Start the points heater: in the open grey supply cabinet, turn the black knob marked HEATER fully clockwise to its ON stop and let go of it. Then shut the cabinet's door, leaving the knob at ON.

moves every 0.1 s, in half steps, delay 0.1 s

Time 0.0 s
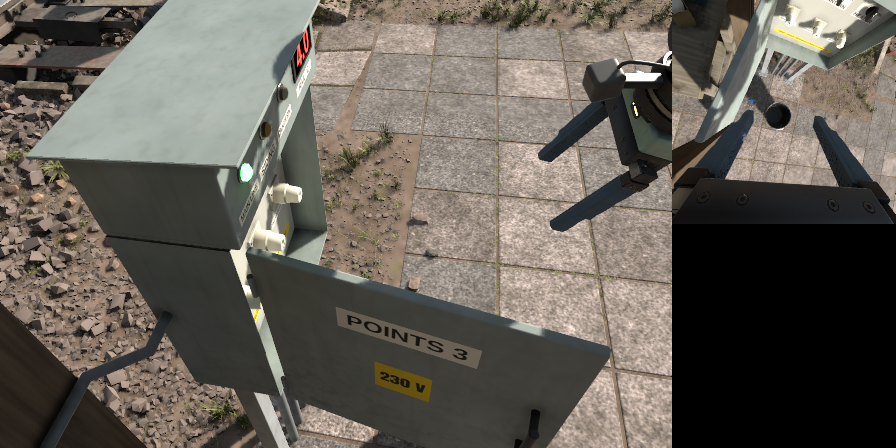C548 R552603355462589524506477597080e644576353

hold
R498500500
R492504503500502502500
R479508508503506508500
R465514515503508512500e492514495
R454518520505510516500e490514495
R440522527506514522500e483522491
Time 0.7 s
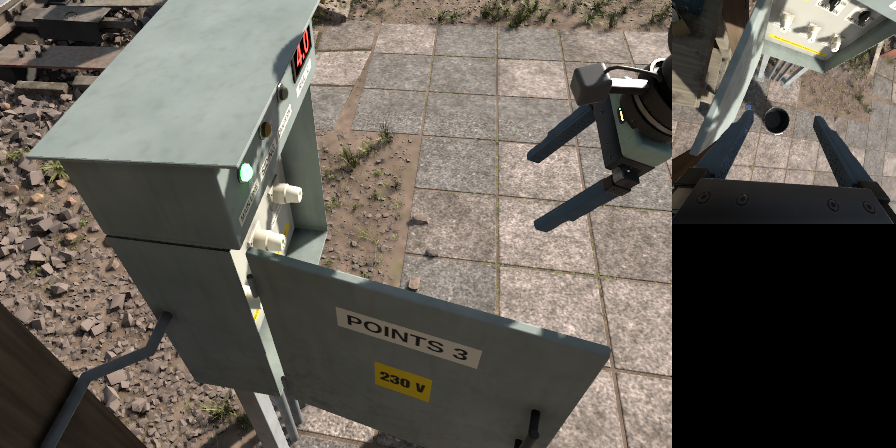C548 R546605357458586527512475596080e642578352

R429526536508516525500e479530490
R421530543509516529500e475534490
R414530551509516533500e471540490
R411528558509516535500e465546491
R409530566509514539500e465548493
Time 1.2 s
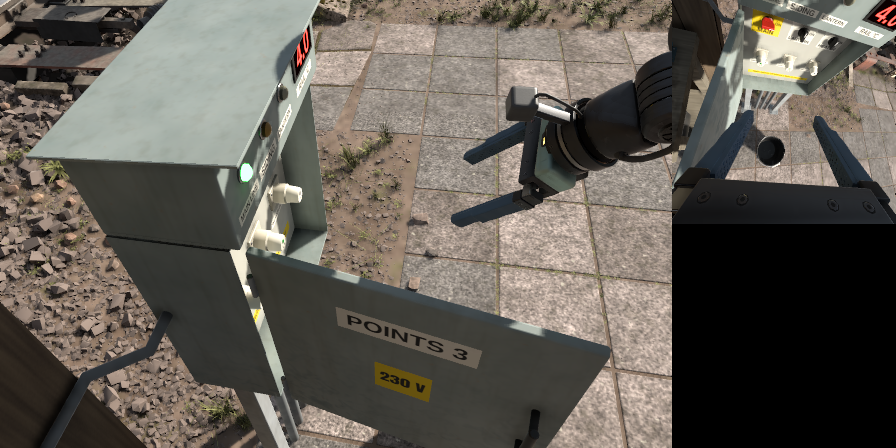C548 R525613369442570541534474591080e634588349

R408530574512512541500e461552495
R410528580512510541500e458552498
R415528586512508543500e456554502
R421528589512504543500e456558506
R429528590512500541500e457558510
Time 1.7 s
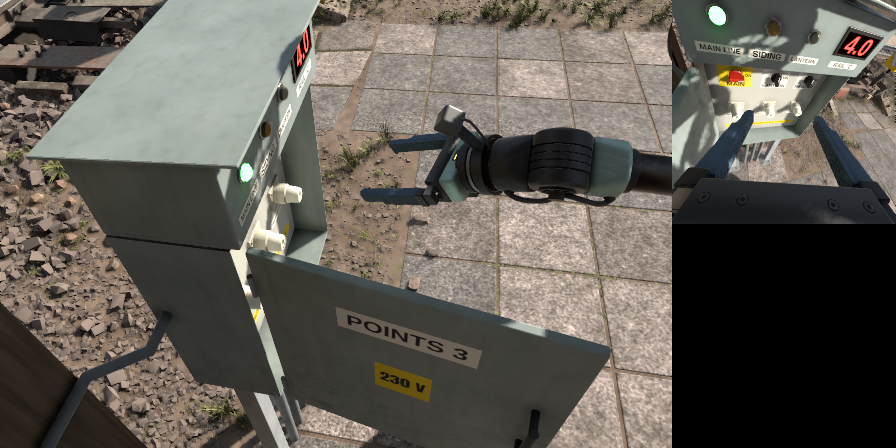C548 R501621390426540554551482584080e622603349

R439532589509496537500e453566516
R449534587509490533500e458566520
R461536586509488529500e460558521
R473540581506486526500e460556525
R482542574504482522500e464552527
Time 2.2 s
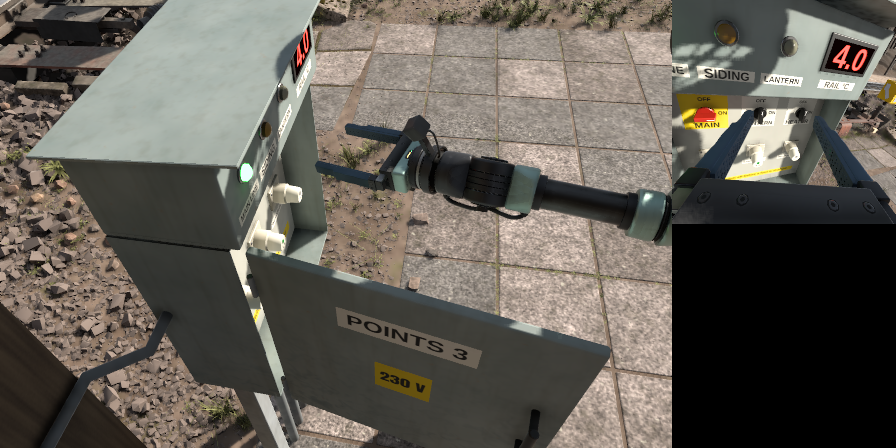C548 R486630414414509551550491586080e610619354

R492544569504480518500
R499546564503482512500
R507546560501482508500e472540530
R515546553498482504500e477538532
R518544547496482502500
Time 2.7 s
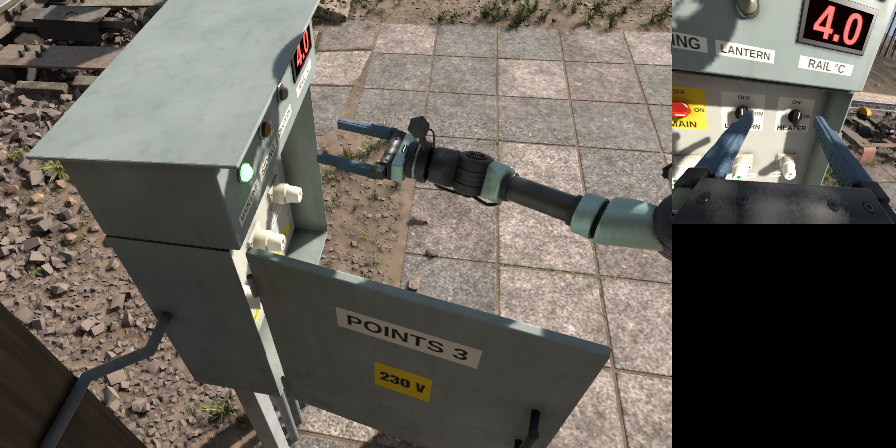C548 R486643433407497536536495593080e602632363

R522540542496484500500
R523538536496488498500
R522534528496490498500
R520526522496490498500
R515518517498492498500e489508511
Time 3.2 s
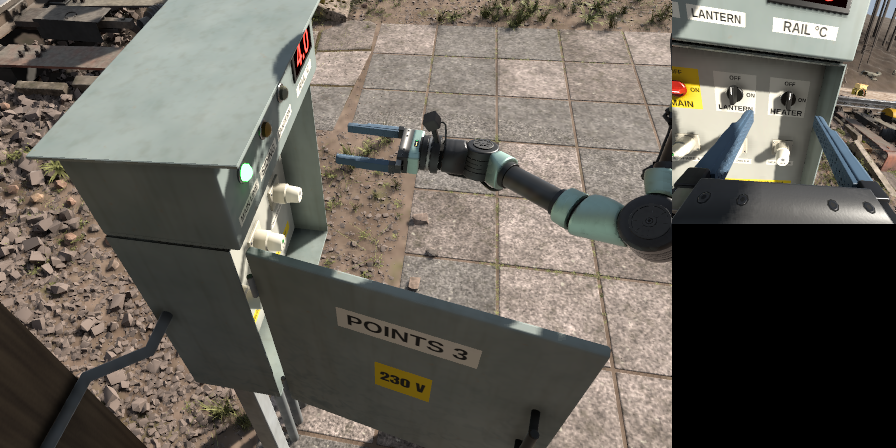C548 R492653443403498523523499597080e599640370

R509514511498496498500e490502505
R504508504
hold
hold
R469500509500500500460
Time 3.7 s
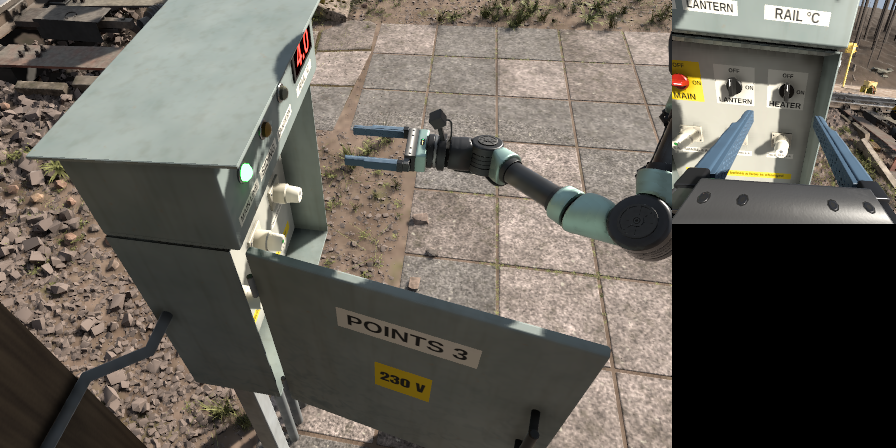C548 R494656445402500520520500598080e598640371

R435502518500500500460
R414504525500500498460
R404502526
R402500526
R406500524
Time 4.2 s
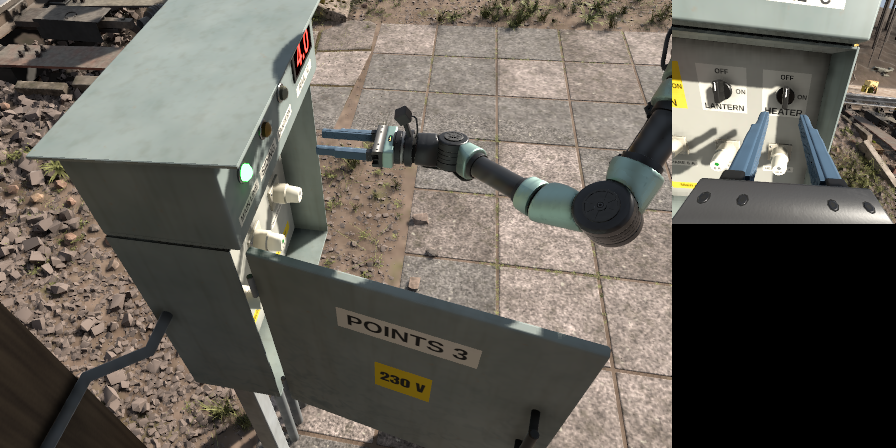C548 R474656450402500520520500598036e582639382

R415500519
R429500514
R445500511
R461500509
R478498506
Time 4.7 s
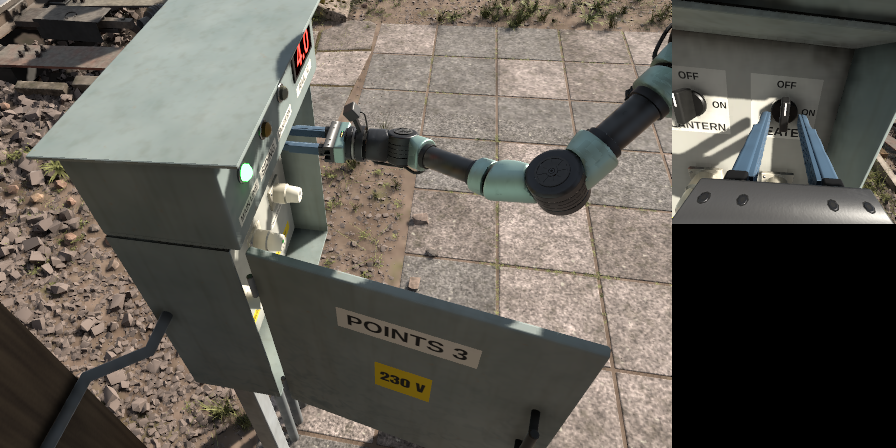C548 R454657455402500520520500598036e571636395

hold
hold
R500500498500500502500
hold
hold
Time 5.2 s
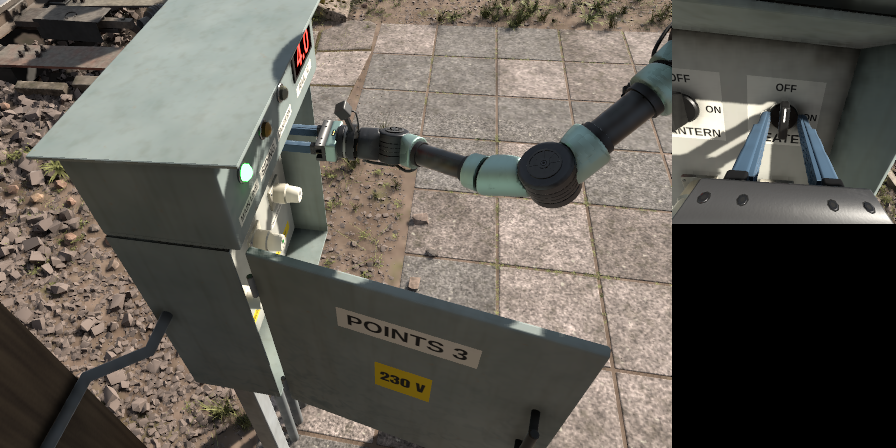C548 R452656455402500520520500598036e571636395

R500500500500500500464
hold
hold
hold
R500502500496500500500
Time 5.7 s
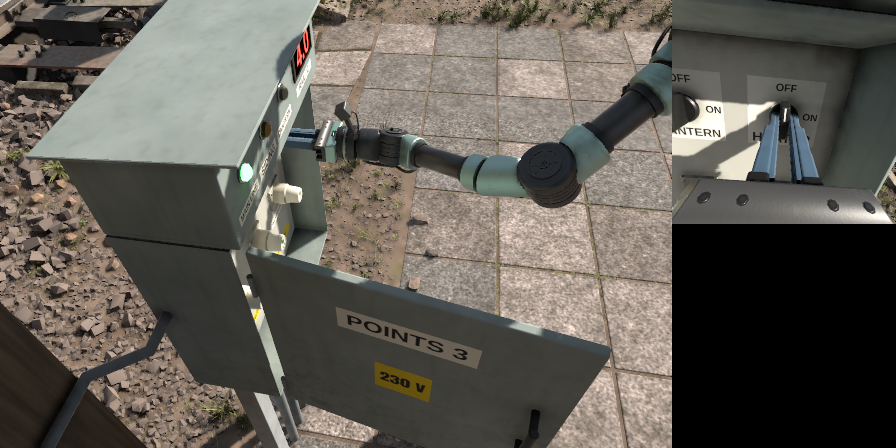C548 R452656455402500520520500598012e571636395

R500502500474502504500
R500502500447502511500
R500502500421500517500
R500502498403500520500
R500502498397500521500e474444498
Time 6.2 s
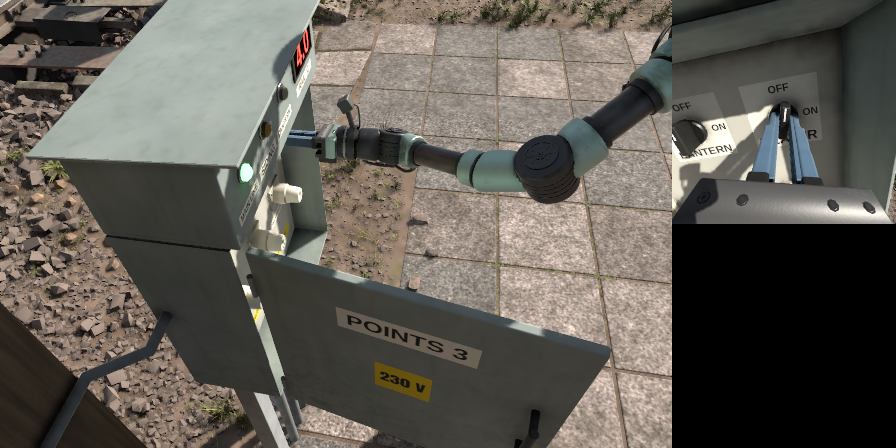C548 R452656455402500520519537591012e568631395

R500502498397500521500
R500500498399500521500
R500500496403500520500
R500500496419500517500
R500500496437500513500
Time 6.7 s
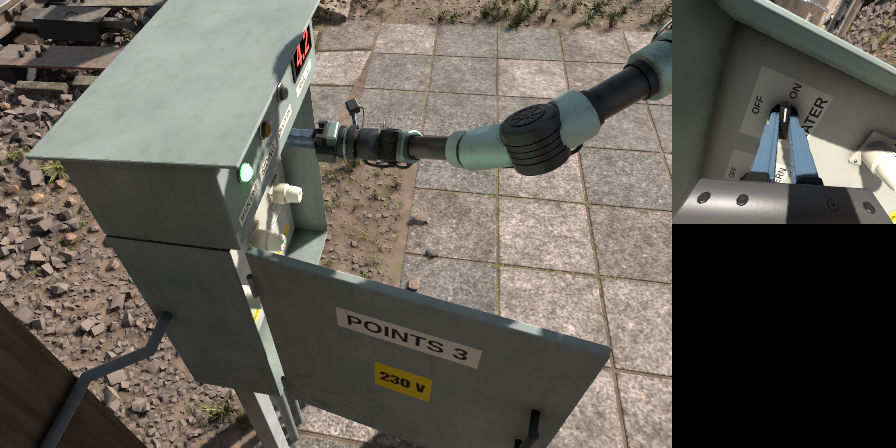C548 R452657455402500520503599514012e560616397

R500498496464500507500
hold
R500498496
hold
R500498496494500503521
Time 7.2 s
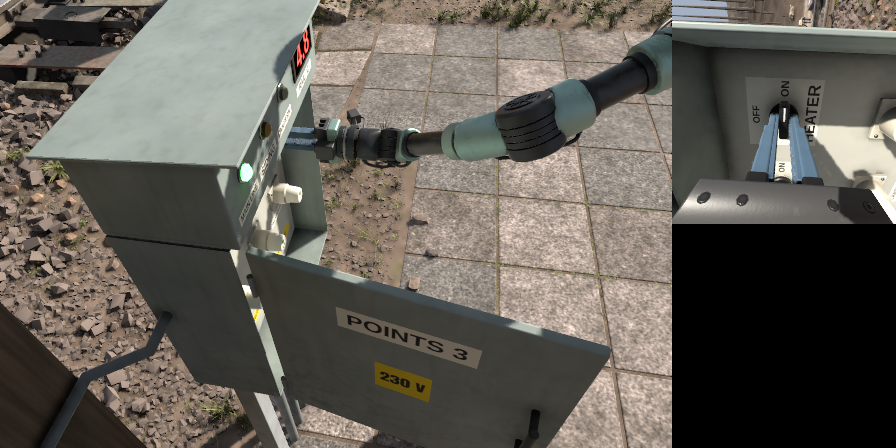C548 R452657455402500521499600494013e560614398

hold
hold
hold
R504500502
R526500498
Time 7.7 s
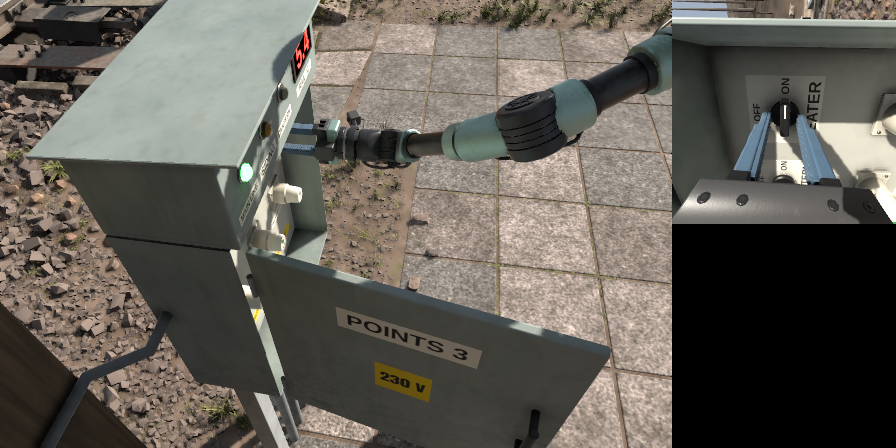C548 R452656455402500521498600492034e560614398

R551502490
R575500482508494497500
R586498475518488496500
R590496468526482496500e528508453
R585494459530478495500e532514455
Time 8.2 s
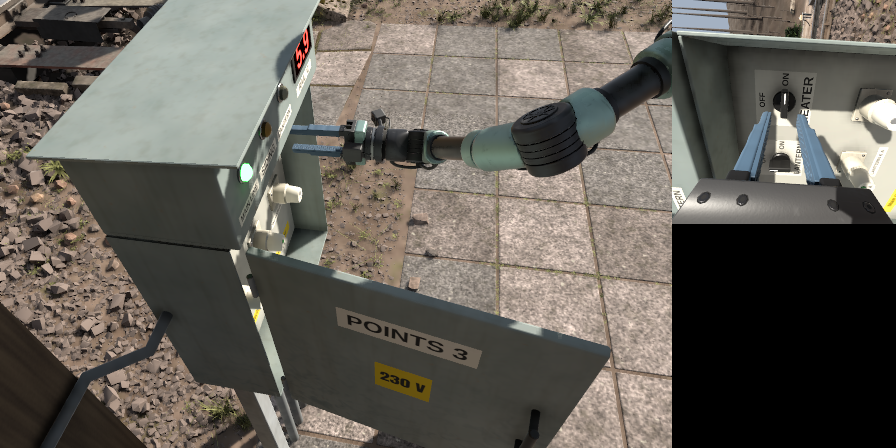C548 R470656450401500515500600500034e566614385

R576490447532478493500
R567484436532478493500
R556478425530478495500
R545474418530478495500
R535472411532478495500
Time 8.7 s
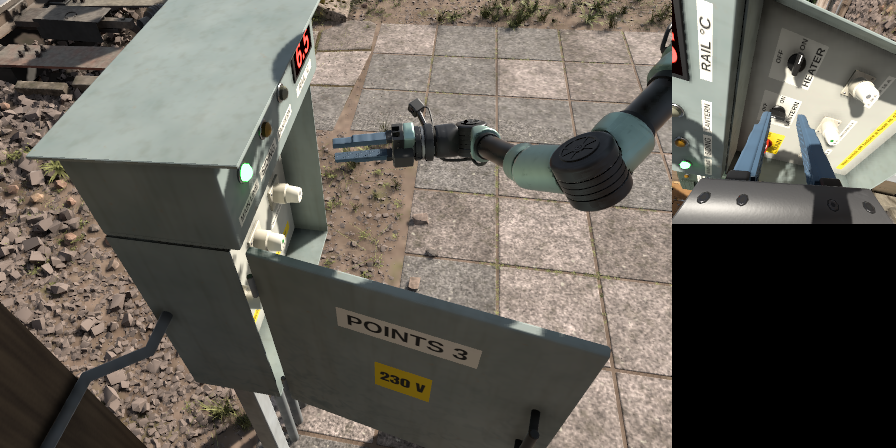C548 R489652433400505495503596528034e578616371

R530472409532478495500
R528472409530478495500
R526470409530478493500
R528470409530478493500
R531472411530478493500
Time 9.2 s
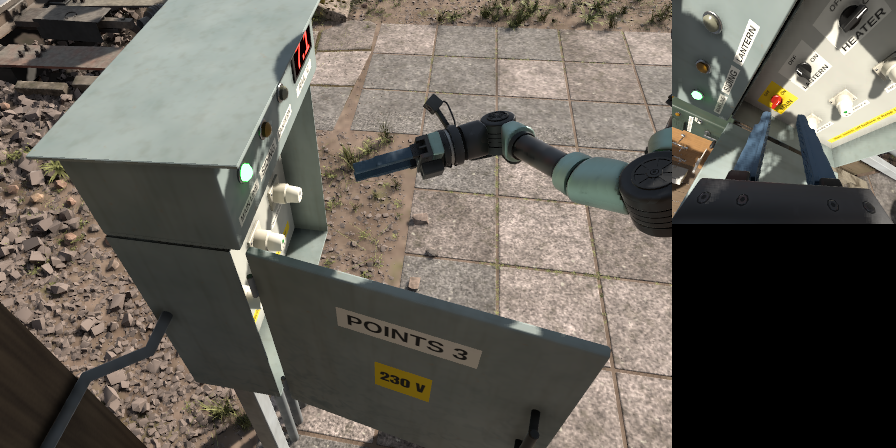C548 R496645411403514479501585553034e591613360

R531474411530478495500
R533474411530478495500
R535474413530478493500e574486476
R535472415530478493500
R537472415530478493500
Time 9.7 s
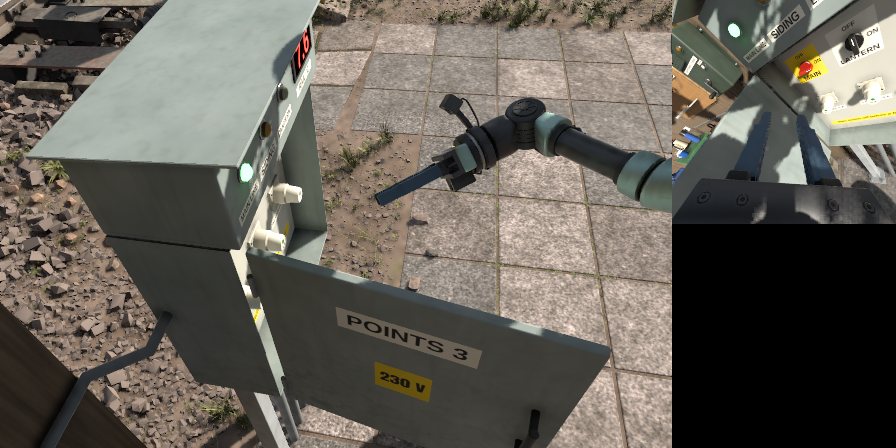C548 R506637384411529465491564576034e615607350

R539474416530478493500
R545474418530478493500
R547474420530478493500
R548476422530478493500
R547476420530478493500
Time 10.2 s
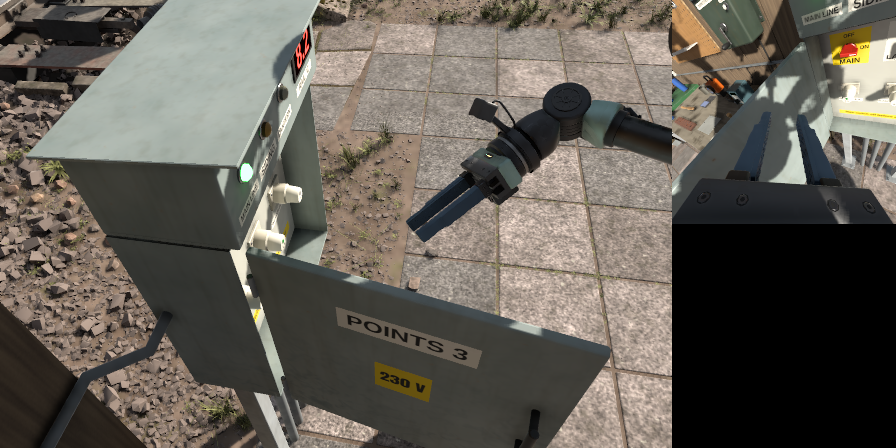C548 R518629361421545458477542588034e635598349

R543480418530478493500
R537482417530480493500
R527486415530480495500
R517490414530478493500e506492501
R505494413530478493500e484494497
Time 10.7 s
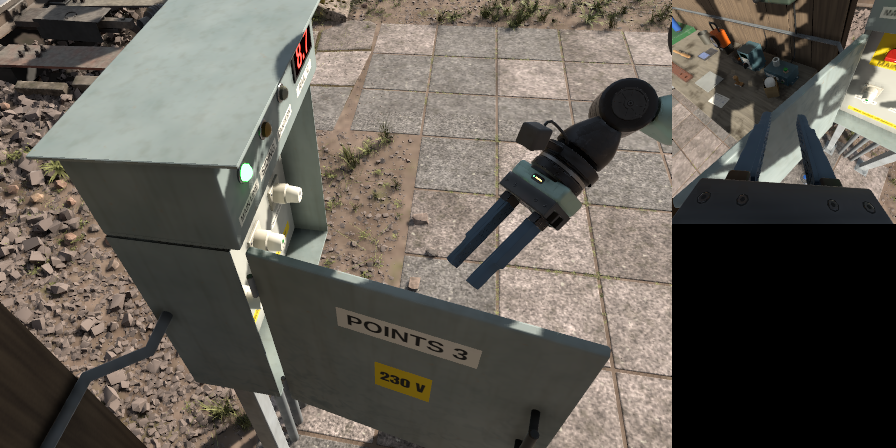C548 R528624338433561458460518590034e645592350

R495498418528480494500e476486496
R488500431524482496500e465488495
R487500447518486496500
R491502471510492497500
hold
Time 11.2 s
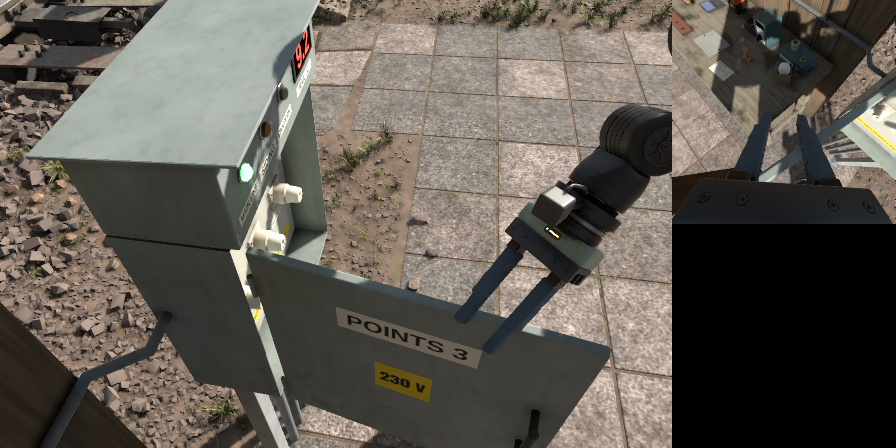C548 R526624319442573463447500585034e637590349

R500500500
hold
R500504498500500500466
R495524488
R492546481
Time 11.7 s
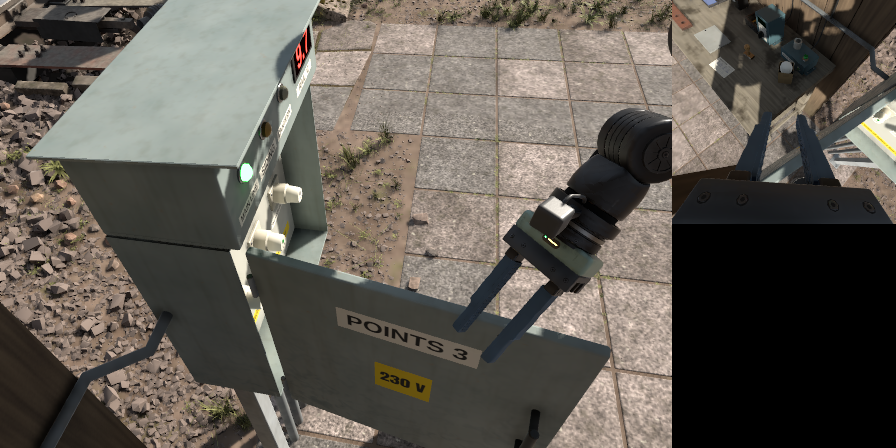C548 R526624318443573463446500584018e637591349

R497560492
R507564513500502500500
R520546540500504500500
R528524564500504500500
R530512574500504498500
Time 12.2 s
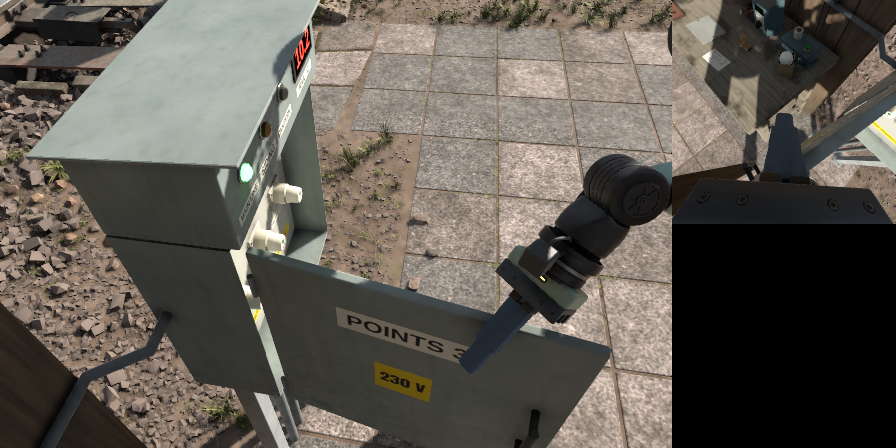C548 R528638322442573464448500585000e641599350

R533514580502506496500
R527506580502508498500e527492506
R521502585504510496500e514486503
R518500593503512494500
R513500603503514494500
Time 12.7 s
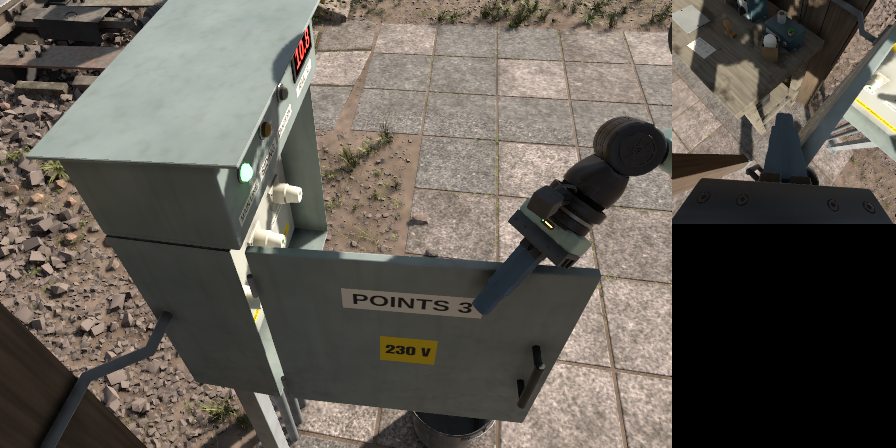C548 R535640345442575470454500589000e647597351

R505498606503516494500
R497500607503518494500
R489500605502520496500
R481500606502520498500
R475500603500522500500
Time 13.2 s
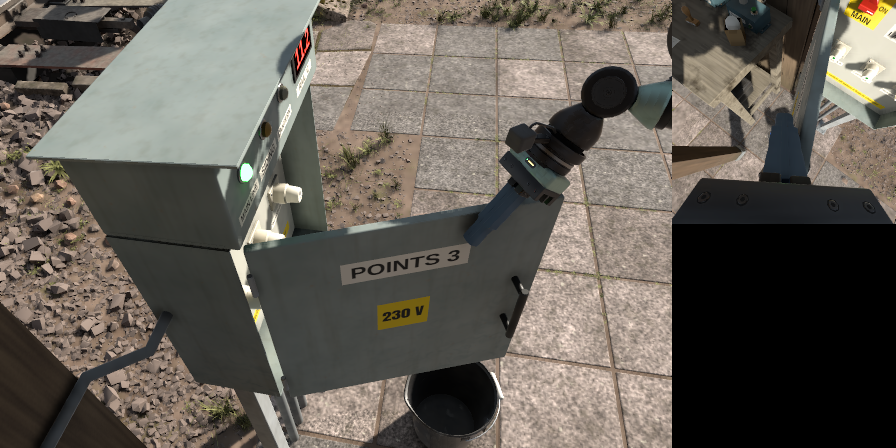C548 R535640374441579481470500595000e636595349

R466500601500526500500
R458500600500528500500
R452500598500528504500
R446502593501528508500
R440502591501528510500
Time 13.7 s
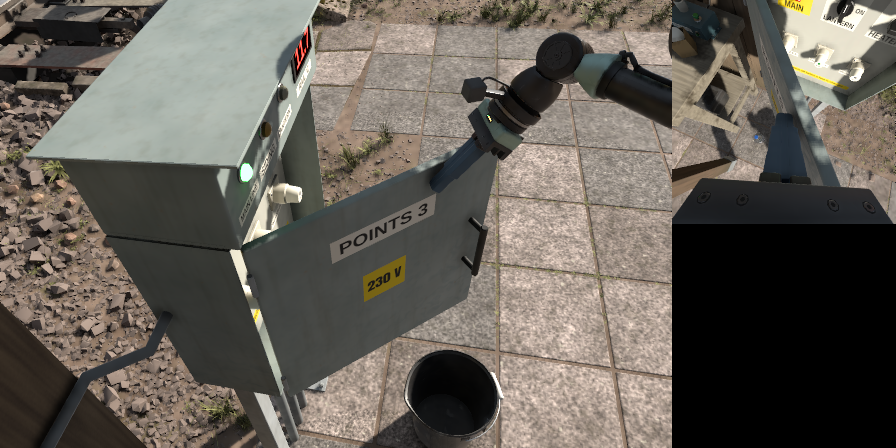C548 R524640401437578496494500600000e614595350

R431504584499524516500
R426508579502520520500
R422508573502516520500
R415508565502514518500
R413508558503510514500
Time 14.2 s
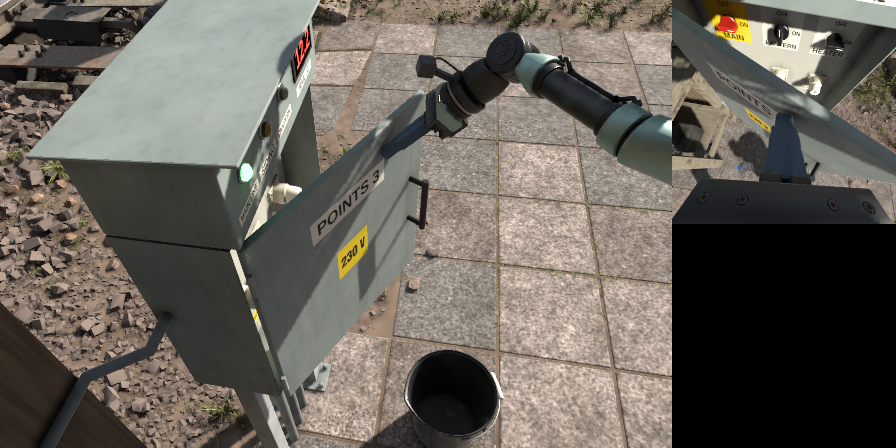C548 R504642423427567510513500599000e593602357

R412506550503506510500
R421504539501504508500
R432502528501504506500
R445500519
R457498512
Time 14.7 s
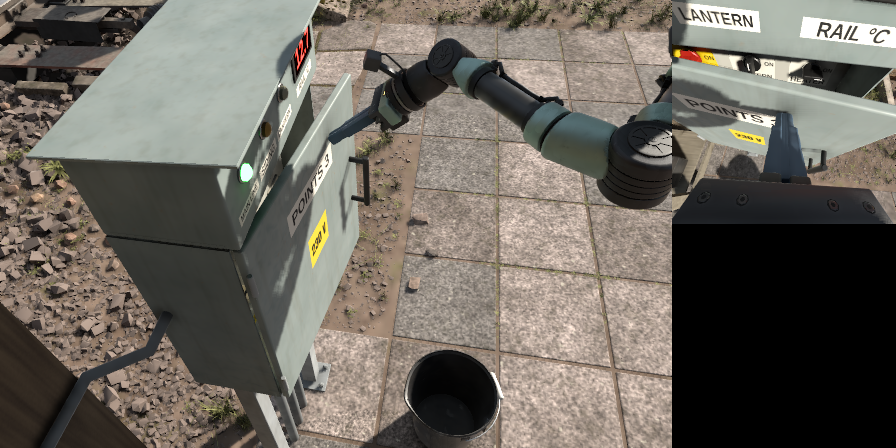C548 R483643435423562515519500598000e579605367

R467498509
R470498507
R476498506
R480500504
hold
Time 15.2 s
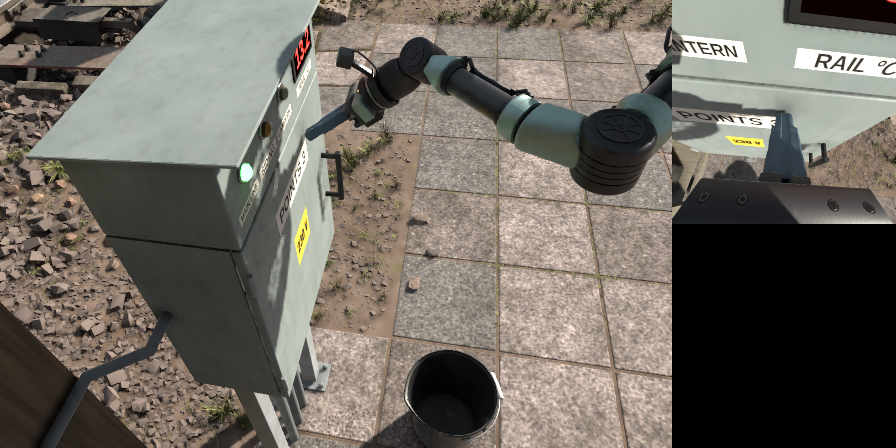C548 R475643437423562515519500598000e574604371

R496500500
hold
hold
R524492494500500500540
R553484487500500500540
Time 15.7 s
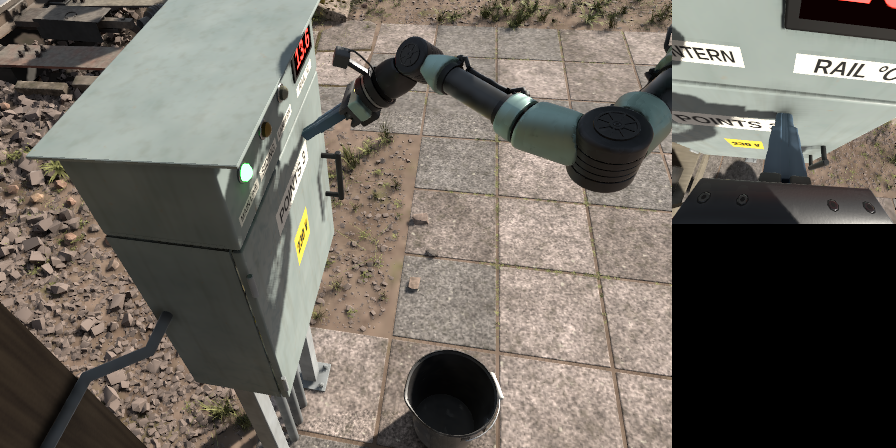C548 R474643437423562515519500598000e575604371

R577478481500500500540
R587472481500500500540
R581474483500500500540
R567482486500500500532
R537492491
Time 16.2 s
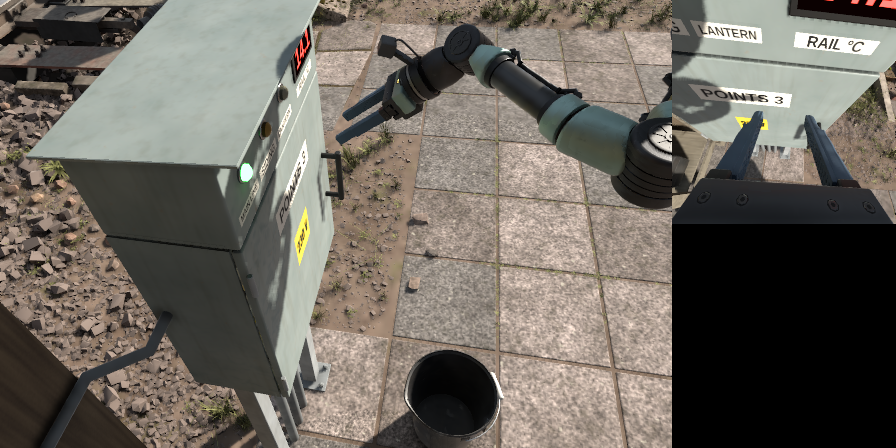C548 R495636433422561515519500598069e588602360

R512498497
hold
hold
hold
hold
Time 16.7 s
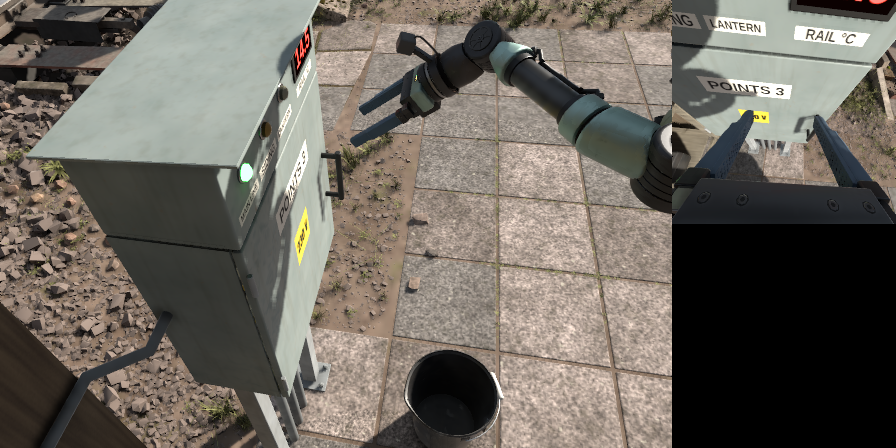C548 R498636432422561515519500598080e589601360

hold
hold
hold
hold
hold
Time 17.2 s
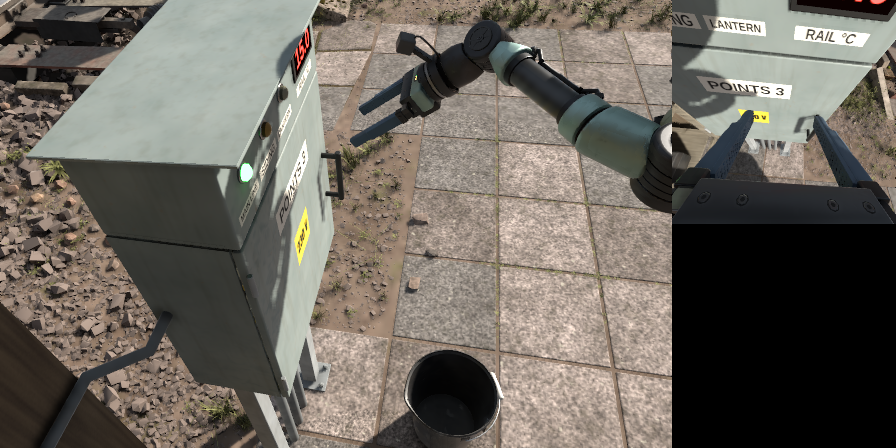C548 R498636432422561515519500598080e589601360

hold
hold
hold
hold
hold
